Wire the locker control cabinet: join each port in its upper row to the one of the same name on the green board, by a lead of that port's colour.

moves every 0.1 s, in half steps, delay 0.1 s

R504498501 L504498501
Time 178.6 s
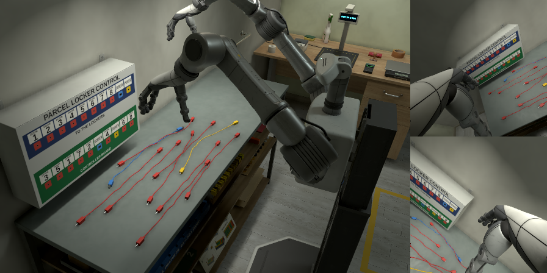C534 R483624604500600500408500539104t509490633i525612635m507613635r489613631e575614630 L480629466500600500592500462104t509510633i525388635m506387635r489387631e567624416

Li499500500m500502500
Li497500500m499521498r499511501
Li494500500m498547484r499545493
Li493500500m500558458r500563468
Lm501541454r501554444
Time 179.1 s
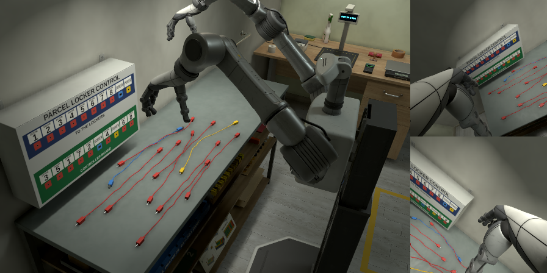C534 R483624604500600500408500539104t509490633i525612635m507613635r489613631e575614630 L480629466500600500592500462088t509510633i520388635m505424626r487418629e567624416

Li497500500m502517467r502525450
Lm501504487
Lm500502493
Lm500500495r500499497
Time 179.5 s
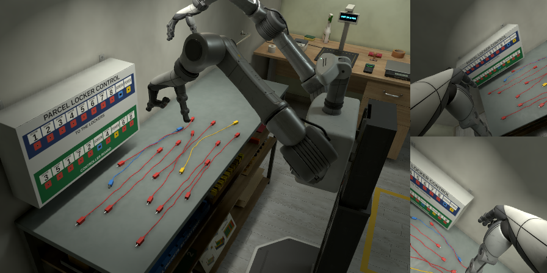C534 R483624604500600500408500539104t509490633i525612635m507613635r489613631e575614630 L480629466500600500592500462074t509510633i516388634m507453584r489457573e567624416

Ri499500500m500498500
Ri497500500m499479498r500489501
Ri494500500m498453484r499455493
Ri493500499m500442458r499437468
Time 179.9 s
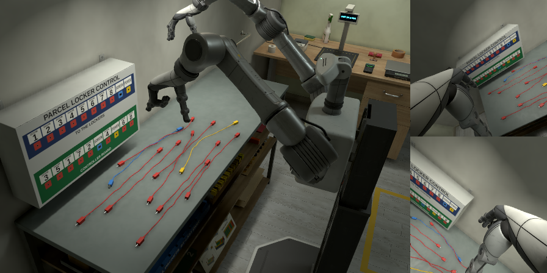C534 R483624604500600500408500539100t509490633i523612635m506599634r489606632e575614630 L480629466500600500592500462074t509510633i516388634m507453580r489456571e567624416

Rm501458454r500447443
Rm502482467r501476449
Rr501495476
Rm500499493r501499493
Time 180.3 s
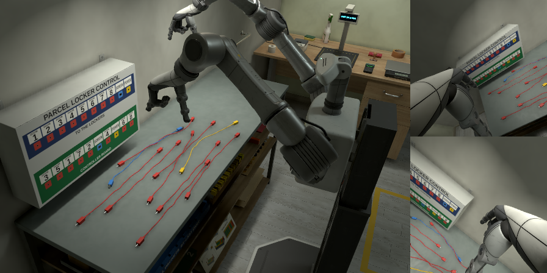C534 R483624604500600500408500539074t509490633i517612634m506547586r488543575e575614630 L480629466500600500592500462074t509510633i516388634m507453580r489456571e567624416

Rm500500495r501500497
B501502500
B503508499
B506518497
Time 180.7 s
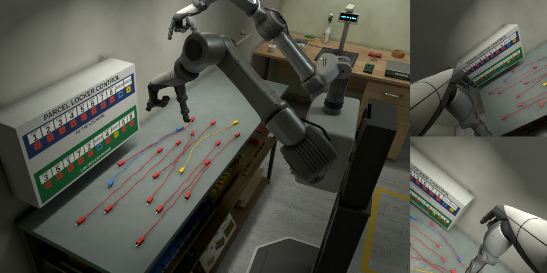C534 R483624604500600500408500539074t509490633i517612634m507547580r490543571e575614630 L480629466500600500592500462074t509510633i516388634m507453580r489456571e567624415

B510530495
B514540493
B517549492
B519555492
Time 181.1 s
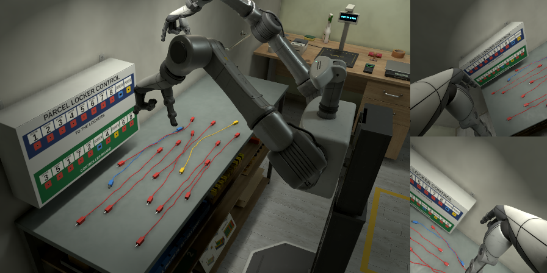C534 R473624594500600500408500540074t509490633i517612634m507547580r490543571e565614618 L468629456500600500592500460074t509510633i516388634m507453580r489456571e553624404

B521559491
B522561490
B522561490
B521558491
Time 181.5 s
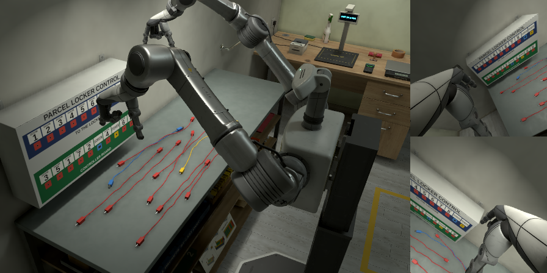C534 R457624579500600500410500543074t509490633i517612634m507547580r490543571e550614600 L447629441500600500590500457074t509510633i516388634m507453580r489456571e532624387

B519553492
B516547492
B513539494
B510529495
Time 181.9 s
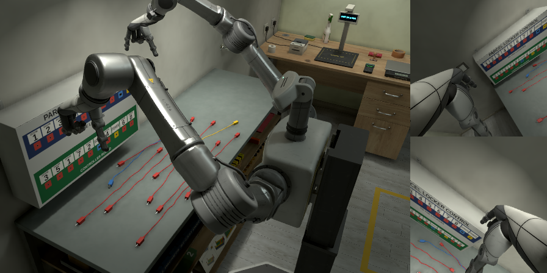C534 R444624568500600500411500545074t509490633i517612634m507547580r490543571e540614590 L432629430501600500590500456074t509510633i516388634m507453580r489456571e518624376

B506517497
hold
hold
R508498505
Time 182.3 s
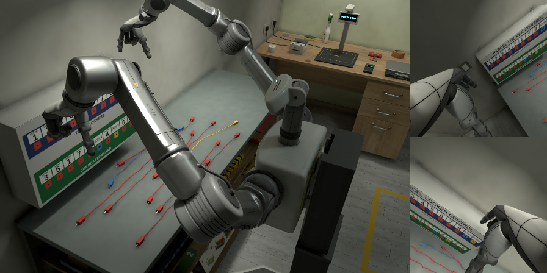C534 R440624565500600500411500545074t509490633i517612634m507547580r490543571e535614584 L427629427501600500589500455074t509510633i516388634m507453580r489456571e511624371

hold
hold
hold
hold
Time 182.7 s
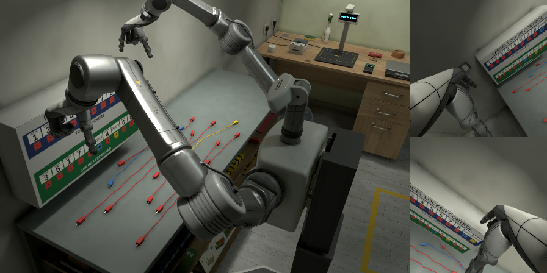C534 R441624565500600500411500545074t509490633i517612634m507547580r490543571e535614584 L428629427500600500589500455074t509510633i516388634m507453580r489456571e511624371

hold
R508498504 L508496504
hold
hold
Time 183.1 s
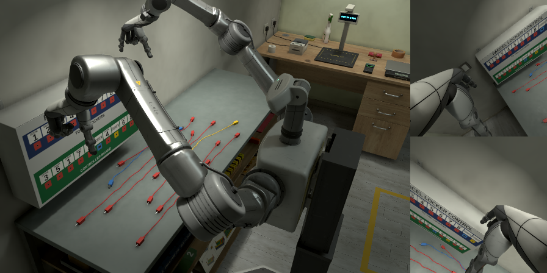C534 R441624565500600500411500545074t509490633i517612634m507547580r490543571e535614584 L428629427500600500589500455074t509510633i516388634m507453580r489456571e511624371

R502494499 L502496499
R503486501e494490496 L503486501e500484504
R505474502e496478500 L505472502e499472503
R507464502e496466500 L507462502e498462501
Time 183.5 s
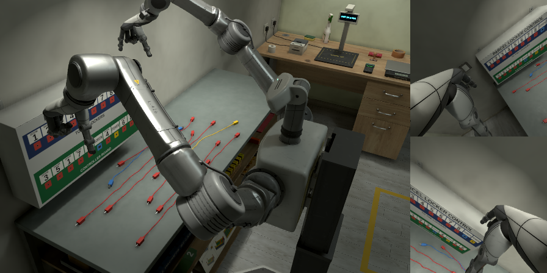C534 R440623565500600500411500545074t509490633i517612634m507547580r490543571e534613583 L427627427500600500589500455074t509510633i516388634m507453580r489456571e511623371

R505456502e496460495 L504456500e499456503
R504446500e494456489 L504446500e499448509
R504444500e493456488 L503444501e500446511
R504452500e495458491 L504450500e501450508
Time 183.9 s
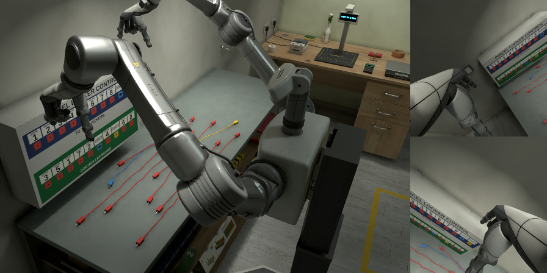C534 R441611565500600500411500545074t509490633i517612634m507547580r490543571e534602582 L428616427500600500589500455074t509510633i516388634m507453580r489456571e511612372

R503460501e495462498 L504458500e499456503
R503460501e495462498 L505458502e498458501
R504456500e495460498 L503456501e497456503
R505456502e495460498 L504456500e497456503
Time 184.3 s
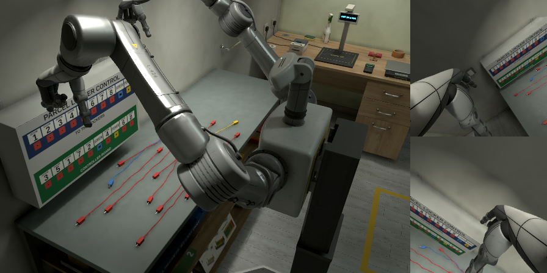C534 R441604565500600500411500545074t509490633i517612634m507547580r490543571e534596582 L428609427500600500589500455074t509510633i516388634m507453580r489456571e511605372

R505456502e495460498 L504454500e499454503
R505454502e494458496 L505454502e500454504
R504456500e494460496 L505456502e497454503
R504456500e494460496 L504456500e497456503
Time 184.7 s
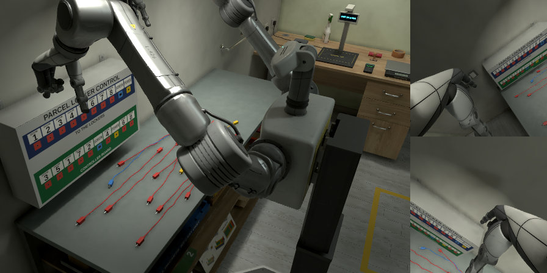C534 R441595565500600500411500545074t509490633i517612634m507547580r490543571e534587582 L428600427500600500589500455074t509510633i516388634m507453580r489456571e511596372

R504460500e495460498 L504458500e498456501
R504458500e495460498 L504458500e499456503
R505458502e495460498 L505456502e497456503
R505454502e494460496 L504454500e498454505
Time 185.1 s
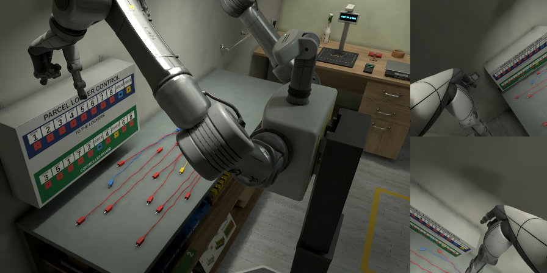C534 R441585565500600500411500545074t509490633i517612634m507547580r490543571e534576583 L428590427500600500589500455074t509510633i516388634m507453580r489456571e511585372

R505454502e494460496 L504454500e498454505
R504458500e494460496 L504456500e499456503
R504458500e494460496 L505458502e497456503
R504458500e495460498 L505458502e499456503
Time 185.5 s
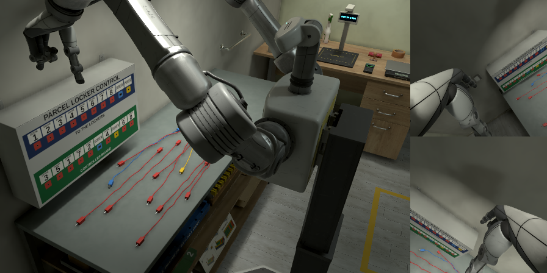C534 R441577565500600500411500545074t509490633i517612634m507547580r490543571e534569583 L428582427500600500589500455074t509510633i516388634m507453580r489456571e511579372

R505462502e496462501 L504462500e497460499
R505472502e496468506 L504470500e494468496
R505484502e494482502 L504484500e495480498
hold
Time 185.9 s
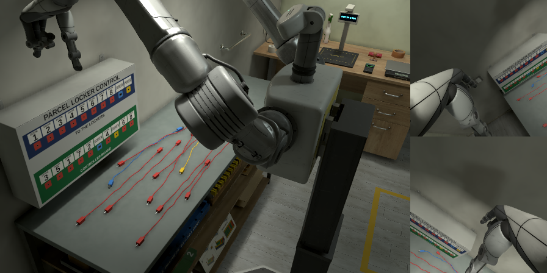C534 R441571565500600500411500545074t509490633i517612634m507547580r490543571e535561584 L428575427500600500589500455074t509510633i516388634m507453580r489456571e511571371

hold
hold
hold
hold
hold
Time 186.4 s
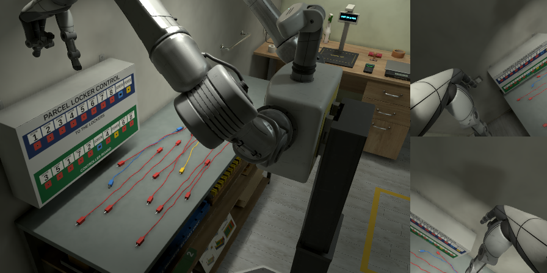C534 R441571565500600500411500545074t509490633i517612634m507547580r490543571e535560584 L427576427500600500589500455074t509510633i516388634m507453580r489456571e511571371

L505496502
R502502499498500501500
R496516491491498504500
R487538477481496505500e491522522
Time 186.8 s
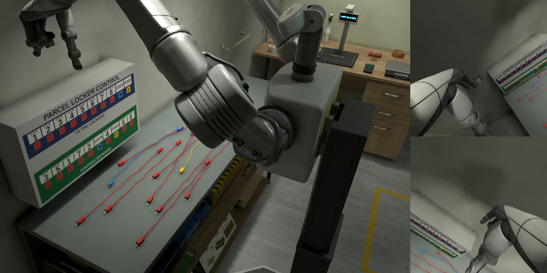C534 R441571565500600500411500545074t509490633i517612634m507547580r490543571e535560584 L428575427500600500589500455074t509510633i516388634m507453580r489456571e511570371

R484562463466496506500e490532536
R485582448450496504500e493548550
R494596432434498501500e494564564
R508602418419504496500e500576575
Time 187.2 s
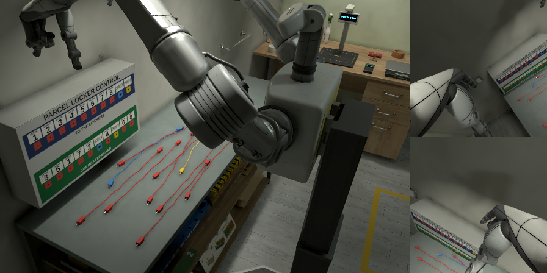C534 R436585554497596472409509541074t509490633i517612634m507547580r490543571e534570595 L427575427500600500589500455074t509510633i516388634m507453580r489456571e511570371

R526600411403512485500e508586583
R543592411389522473500e515596586
R557576423379532458500e526602586
R564562442376542444500e535606583
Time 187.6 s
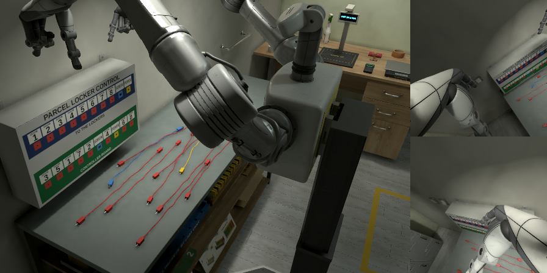C534 R440602536500565424415540535074t509490633i517612634m507547580r490543571e536582608 L427575427500600500589500455074t509510633i516388634m507453580r489456571e511570371

R561552469377548429500e544606577
R555552494381552417500e552604570
R547560517389554409500e557598562
R539570530400554405500e558588551
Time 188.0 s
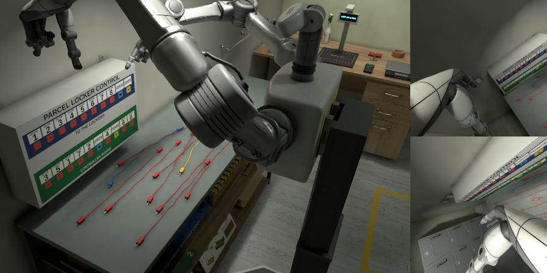C534 R451610527480489403455589499074t509490633i517612634m507547580r490543571e546602624 L427575427500600500589500455074t509510633i516388634m507453580r489456571e511571371

R536580538413550406500e559576544
R536586538427544414500e556564535
R536582533443538428500
R533570524457530442500
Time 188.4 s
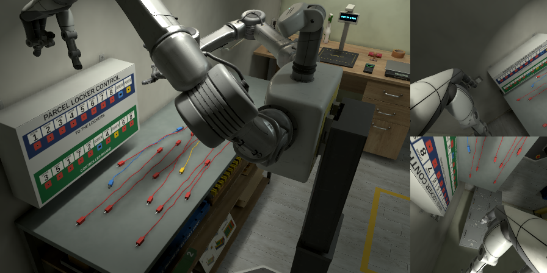C534 R456625535431465436506585448074t509490633i517612634m507547580r490543571e558617633 L428575427500600500589500455074t509510633i516388634m507453580r489456571e511571371

R525550516472520459500
R516526509485510478500
R508508504
R504500500499502498500
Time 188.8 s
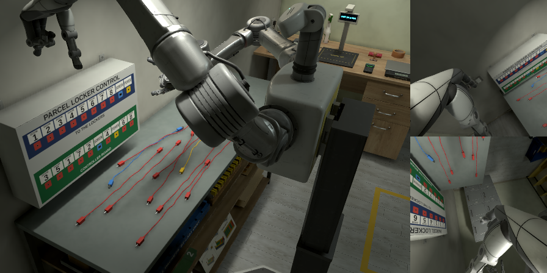C534 R460637540413478456520566428074t509490633i517612634m507547580r490543571e565623636 L428575427500600500589500455074t509510633i516388634m507453580r489456571e511570371

hold
hold
R503498501
R499502503499502498500
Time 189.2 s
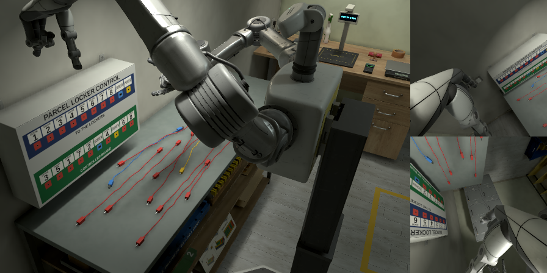C534 R460637540413479457520566428074t509490633i517612634m507547580r490543571e565623636 L427575427500600500589500455074t509510633i516388634m507453580r489456571e511570371

R493516509495510491500
R483534517489520483500
R476554528484532474500
R472572538478544465500e488544496 L504498500
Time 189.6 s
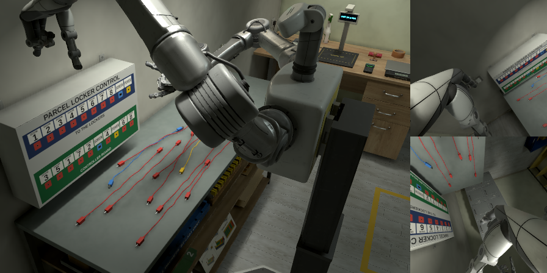C534 R456644543406487470517559421074t509490633i517612634m507547580r490543571e563627635 L428575427500600500589500455074t509510633i516388634m507453580r489456571e511570371

R473590547472556459500e485554493
R478604555464566456500e489566493
R490618564457574454500e489576489
R504626567451582456500e492584486
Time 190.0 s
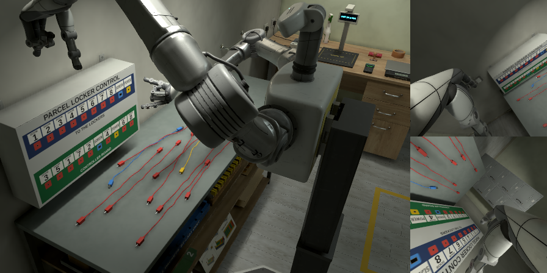C534 R450663554401510507498539408074t509490633i517612634m507547580r490543571e562636634 L427575427500600500589500455074t509510633i516388634m507453580r489456571e511570370

R522628569450588459500e496586482
R537626565450590463500e500590478
R554622559450592470500e503590475
R567612552453592477500e507586472
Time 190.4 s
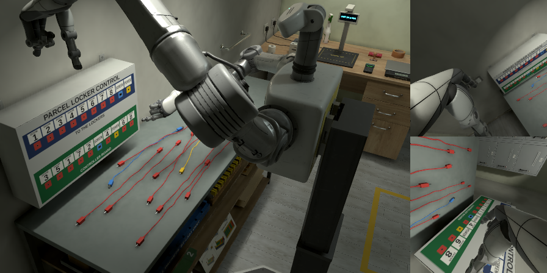C534 R456691570428547551448513415074t509490633i517612634m507547580r490543571e561653631 L428575427500600500589500455074t509510633i516388634m507453580r489456571e511570371

R575598545459590483500e508582471
R577584535466584489500e510574470
R574570528474574493500e511566472
R568554521480562497500e510552475
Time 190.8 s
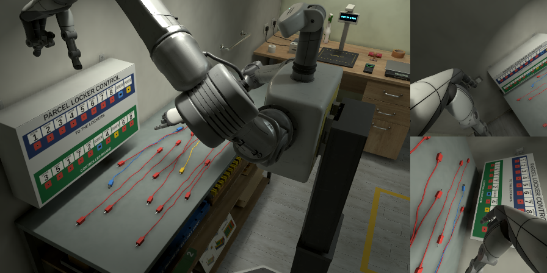C534 R472712579471570565409502458074t509490633i517612634m507547580r490543571e564670626 L428575427500600500589500455074t509510633i516388634m507453580r489456571e511570371

R556540513485550499500e507544478
R540526509491536499500e504530483
R523514504496520500500e500518489
R511504502500508500500e498506494
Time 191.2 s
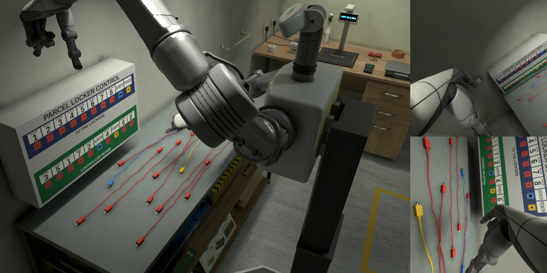C534 R483720582492577564401500488074t509490633i517612634m507547580r490543571e567679622 L428575427500600500589500455074t509510633i516388634m507453580r489456571e511570371

hold
R503498501
hold
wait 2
R505496502
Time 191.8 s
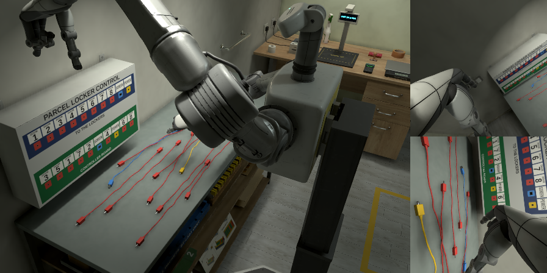C534 R484720582494577564401500490074t509490633i517612634m507547580r490543571e567680621 L428575427500600500589500455074t509510633i516388634m507453580r489456571e511570371

hold
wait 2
L504500500
L497510493497500499500
L485532476495498498500
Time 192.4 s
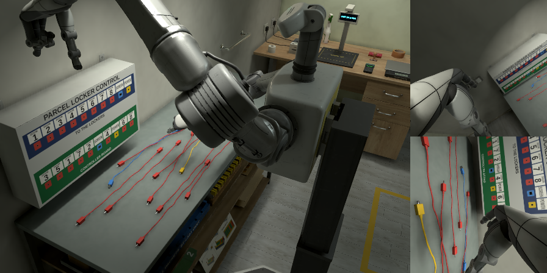C534 R484720582494577564401500490074t509490633i517612634m507547580r490543571e567680621 L428575427500600500589500455074t509510633i516388634m507453580r489456571e511570371

L469562456492496495500
L456596435486498490500
L448630419481498488500e459568471
L449660410475498486500e454590464
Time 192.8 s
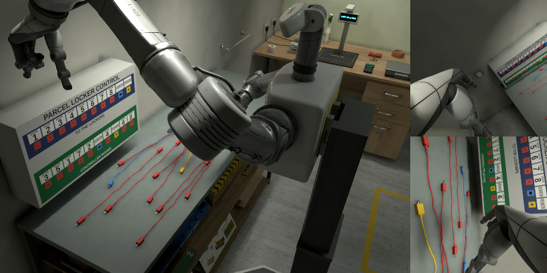C534 R484720582493577564401500490074t509490633i517612634m507547580r490543571e567680621 L421588418504600494590493456074t509510633i516388634m507453580r489456571e507577367

L455690408472502483500
L468714409468506478500
L484734416467510476500
L504744430466516477500e474636476
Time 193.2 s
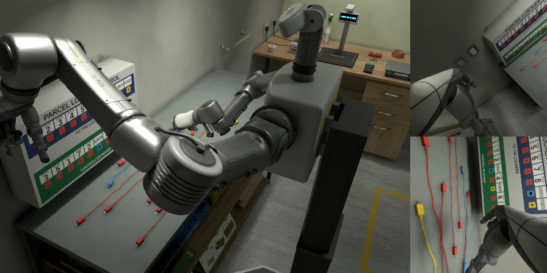C534 R484720582493577564401500490074t509490633i517612634m507547580r490543571e567680621 L411625399517595476587474458074t509510633i516388634m507453580r489456571e497599359

L513728465473526485500e484648480
Re498498501 L504686518486536503500e488652492
L492640565501540519500e494652502
L489606590509540529500e500652513
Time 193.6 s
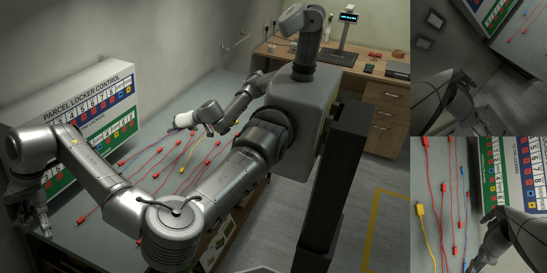C534 R484720582493577564401500490074t509490633i517612634m507547580r490543571e567679622 L411671390520588456576458451074t509510633i516388634m507453580r489456571e494629355

L492580597513538534500e510644520
L499560594513534536500e516634526
L503542587513530534500e521618528
L507526576512524532500e520602531
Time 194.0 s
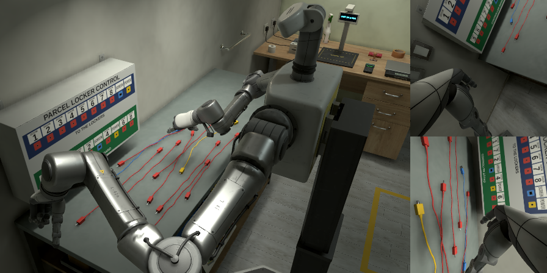C534 R484720582494577564401500490074t509490633i517612634m507547580r490543571e567679622 L407690410490592461567478429074t509510633i516388634m507453580r489456571e495658358

L509514565512518527500e520584531
L509506552510512522500e517568528
L507500536506508517500e510546522
L506498521504506509500e506528515
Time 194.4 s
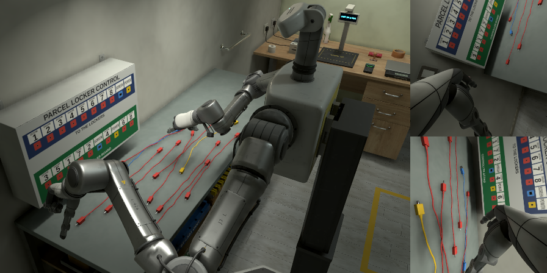C534 R484720582494577564401500490074t509490633i517612634m507547580r490543571e567680622 L408694425466590472558497419074t509510633i516388634m507453580r489456571e501678365

hold
L503498503501500502500
hold
hold
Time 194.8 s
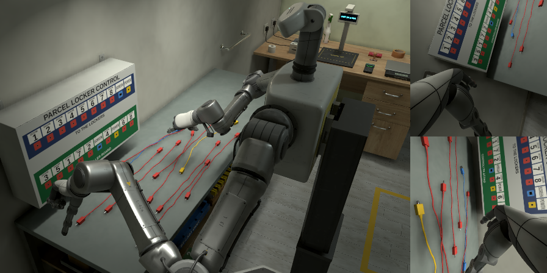C534 R484720582494577564401500490074t509490633i517612634m507547580r490543571e567679621 L408694426462589474557500418074t509510633i516388634m507453580r489456571e501680366

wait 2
L504496500
L504494500
hold
L504496500
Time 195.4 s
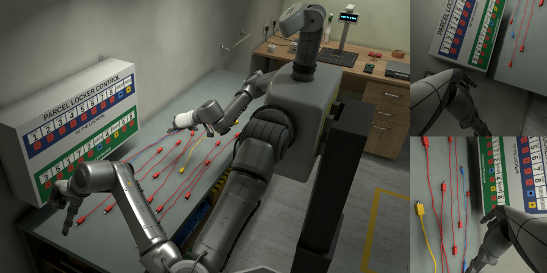C534 R484720582494577564401500490074t509490633i517612634m507547580r490543571e567680621 L408694427462589474557500418074t509510633i516388634m507453580r489456571e501680366

hold
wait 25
R499502503500504500500t501505501i500491502 L502506510t501495501i500507501
R491508505500506500500t501509501i499487502 L500516522498496501500t501491501i500511501
R481516507500510500500t502511500i500486501 L495530538497492503500t502489501i500512501
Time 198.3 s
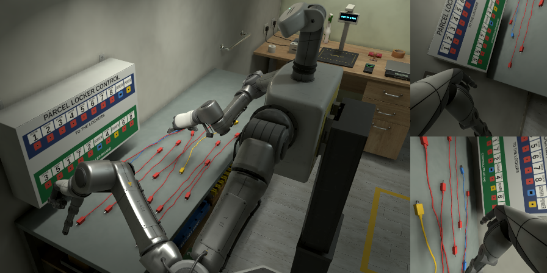C534 R483721582495577564400500492068t509493634i517607635m507547580r490543571e567680621 L408695428462589474557500418069t509507634i516392635m507453580r489456571e501680366

R474522510500514500500t502510500i500488500 L491544555495488504500t502490500i500511500
R466528513500518500500t502510500i500490500 L488558571496484506500t502491500i500510500
R461532515499522503500t502510500i500490500 L487566580494484507500t502491500i500511500
R459534516499522503500t502511500i500490500 L489570583492484507500t502490500i500511500
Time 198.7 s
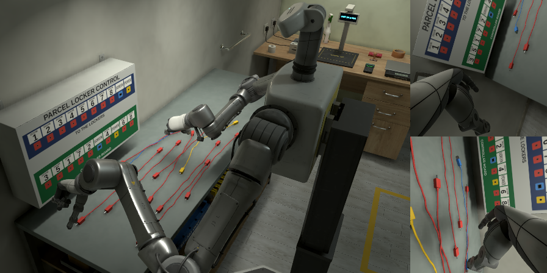C534 R477726585502577564400501502047t511506634i516591636m507547580r490543571e562683617 L405705439463587467565499424048t511494634i516407635m507453580r489456571e497689376

R459534516501522502500t502511500i500489500 L489570583492482507500t502490500i500511500
R459534516500522500500t502510500i500489500e459514466 L489570583494482507500t502491500i500511500
R459534516500522500500t502509500i500489500e459512464 L487570584494482507500t501491500i500511500
R459534516501522502500t501507500i500494500e461512464 L487570584494482507500t501492500i500511500
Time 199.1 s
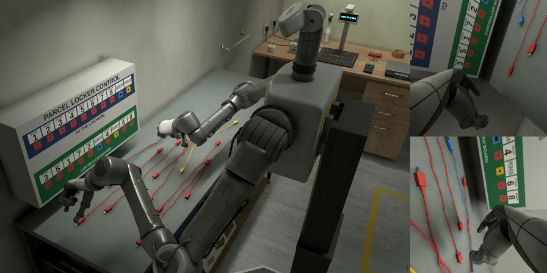C534 R468733588513577563402500519027t513519634i517578636m507547580r490543571e555687610 L402720456464584458574498433030t513483634i516421636m507453580r489456571e493701394

R459534516501522502500t501507500i500494499e461512459 L487570584495482508500t501492500i500505500
R459534516501522502500t502509500i500495499e460510457 L486572582495484508500t501492500i500505500
R461532515501520502500t500503499i500493498e460508455 L487570580494484507500t500501500
R464530513501518502500t501516495i503480494m500500497r499500498e461506459 L489564573494484507500t501490497i502514496m500500499r500500499
